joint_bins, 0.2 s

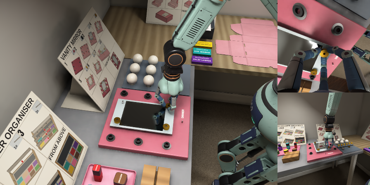R joints -7 31 117 -2 24 -164, 412 54 61, 0 0 -100, -99 12 0, 20, tips 0 -17 146, 17 9 146, -15 9 146. Torso joints 277. Base. Camera 407 822 841, 12 -72 -68, -99 -17 1

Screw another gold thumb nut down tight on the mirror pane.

128 130 128 128 126 128 9 128 128 128 128 128 128 128 128 128 128 128 128 128
